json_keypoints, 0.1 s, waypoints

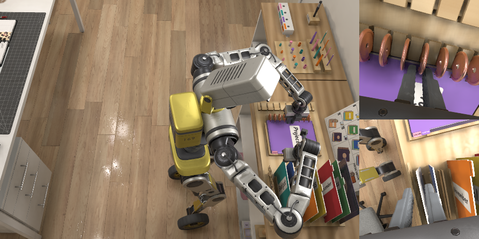R 337 -214 1045, 4 21 -98, 98 -19 0, 20. L 508 66 840, 0 0 -100, 98 -18 0, 12. Base. Camera -236 -669 2310, 11 50 -86, 98 -19 1
{"right": {"points": [332.7, -238.5, 1161.9, 317.8, -210.1, 1044.5, 356.7, -217.5, 1044.5]}, "left": {"points": [508.0, 66.0, 960.5, 524.1, 63.3, 840.5, 492.5, 69.0, 840.4]}, "base": [0.0, 0.0, 0.000]}

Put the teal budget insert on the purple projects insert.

{"right": {"points": [334.0, -238.6, 1161.1, 319.4, -209.9, 1043.9, 358.2, -217.4, 1043.9]}, "left": {"points": [508.3, 68.3, 946.4, 523.7, 63.8, 826.4, 492.1, 69.7, 826.4]}}
